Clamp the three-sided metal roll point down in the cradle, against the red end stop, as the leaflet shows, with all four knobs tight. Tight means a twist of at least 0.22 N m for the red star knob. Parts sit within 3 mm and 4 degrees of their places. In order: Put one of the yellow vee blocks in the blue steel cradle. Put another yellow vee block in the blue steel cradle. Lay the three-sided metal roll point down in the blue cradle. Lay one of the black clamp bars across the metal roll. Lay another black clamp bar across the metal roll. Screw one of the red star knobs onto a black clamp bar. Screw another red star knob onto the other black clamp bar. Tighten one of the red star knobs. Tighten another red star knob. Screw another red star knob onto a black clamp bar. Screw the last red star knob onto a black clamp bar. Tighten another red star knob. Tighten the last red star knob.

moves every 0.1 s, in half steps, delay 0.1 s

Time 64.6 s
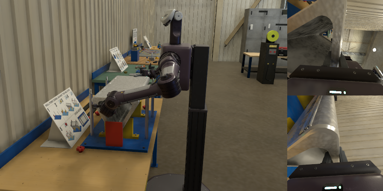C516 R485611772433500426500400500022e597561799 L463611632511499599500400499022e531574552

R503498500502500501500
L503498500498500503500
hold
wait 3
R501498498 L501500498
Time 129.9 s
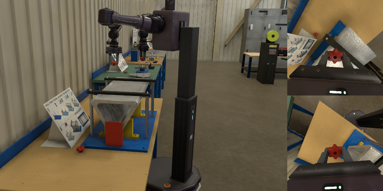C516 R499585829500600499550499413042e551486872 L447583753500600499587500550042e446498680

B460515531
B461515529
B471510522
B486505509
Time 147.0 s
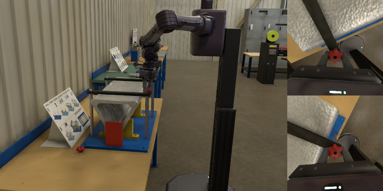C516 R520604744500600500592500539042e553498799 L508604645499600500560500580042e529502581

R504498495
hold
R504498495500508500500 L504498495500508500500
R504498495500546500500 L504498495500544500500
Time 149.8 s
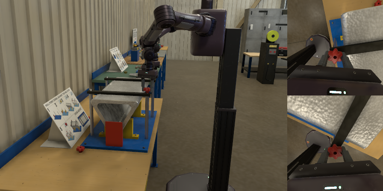C516 R520604744500600500469500595042e557510802 L508605645500600499411500546042e526497585

hold
L503498500500502500500
L503500500
hold
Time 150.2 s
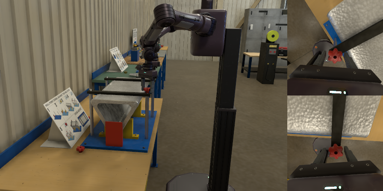C516 R520604743500600500497500600059e557510802 L508604645499600499427500569059e526496585

hold
hold
hold
hold
R503498502
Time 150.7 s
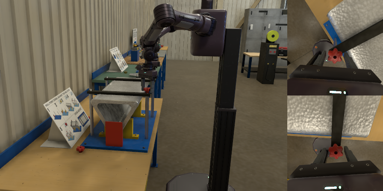C516 R521604743500600500497500600059e557510802 L508605645499600499427500568059e526496585

L502498501
hold
hold
hold
R503498500500452500500 L501500498500452500500
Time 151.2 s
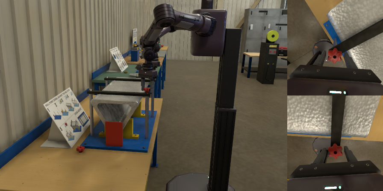C516 R521604744500600500497500600059e557510802 L508605645499600499427500568059e526496585

R503498500499404502500e497486498 L502500497500404500500
R501498498499388502500 L501498496500388500500
R502498501500386500500 L500498497500386500500
R503500500500386500500e492488494 L501500498499384502500
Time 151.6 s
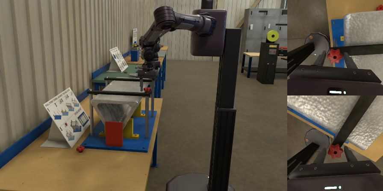C516 R521604744500600500435500576059e557508802 L508604645501600499400501507059e527500583

R503500500500386500500 L503500500499386502500
R503498500500386500500 L502498501500386500500
R501498498500386500500e490484493 L503498500500386500500e501514498
R503498500500386500500 L504498501500386500500
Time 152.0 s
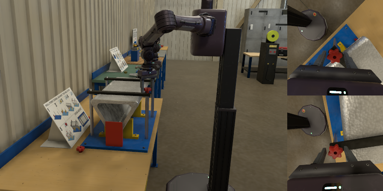C516 R521604744500600499400500510059e556506801 L507605645501600499423500436059e527503582

R502498501499386502500 L503498500500386500500
R503500500499386502500e493486492 L503500500500386500500e501514496
R503498500502386501500 L502500501499386502500
R503498500500386500500 L502498501499386502500
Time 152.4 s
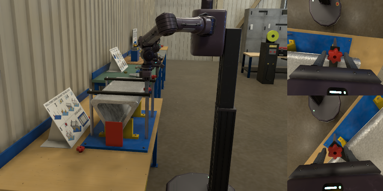C516 R521604744500600499429500430059e555502800 L508605645502600500500500400059e529506581

R502500501500386500500 L503498500500386500500e502510497
R502500501500386500500e491482491 L503500500500386500500
R503498500500386500500 L502498501500386500500
R503498500500386500500e497500498 L503498500500386500500
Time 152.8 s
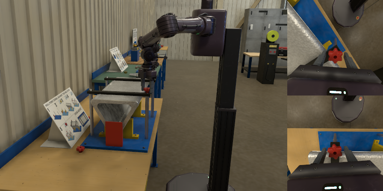C516 R521604744501600500508500400059e554499799 L508605645501600501577500436059e530508579

R503498500500386500500 L503498500500388500500
R504500501500386500500e498502499 L503500500500388500500e502508501
R502498501500386500500e500504503 L502500501500386500500
R502500501498386499500 L502500501500384500500
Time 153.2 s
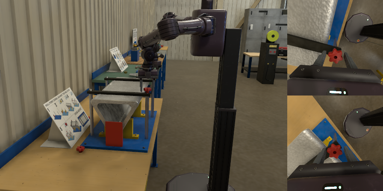C516 R521604744500600501582500442059e553498799 L508604645500600501599500517059e531511578

R500498500498386499500 L503498500500386500500e494496508
R503498500500386500500e497502498 L502498497500386500500
R503498500500394500460 L501498498500394500460
R504500501500434500460 L503500500500434500460
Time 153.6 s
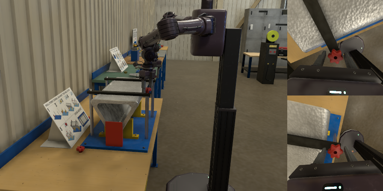C516 R521604744501600500594499535059e553498799 L507605645499600501541500591059e530512578

R503498500499478502460 L503498500500478500460
R503500500
R502500501500500500460 L502498501500500500460
R502500501500500500490 L501498498500500500490
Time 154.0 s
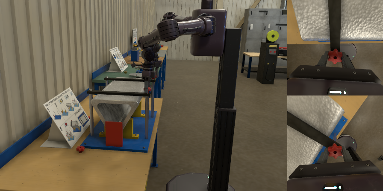C516 R521604744500600500585500552042e554498799 L508605645499600500523500597042e530512579

R502500501500500500490 L501498498500500500490
R502500501500500500490 L501498498500500500490
Le495490506
hold
